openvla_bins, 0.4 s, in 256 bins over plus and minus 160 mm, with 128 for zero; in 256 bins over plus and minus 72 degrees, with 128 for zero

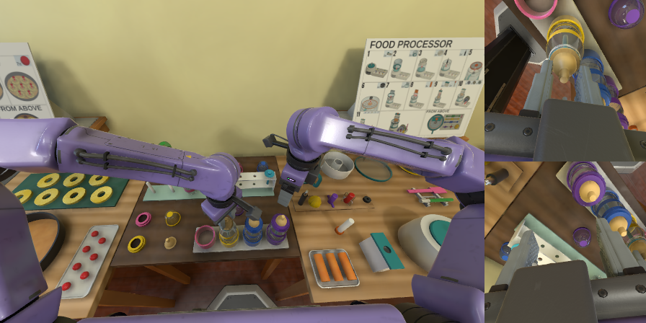R 131 81 454, 0 67 74, -53 63 -57, 70. L -48 167 474, 0 68 73, 67 -54 50, 30. Base. Camera 641, 0 -68 -74

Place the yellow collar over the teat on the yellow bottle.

128 128 128 128 128 128 190 110 112 111 128 128 128 80 128 128 128
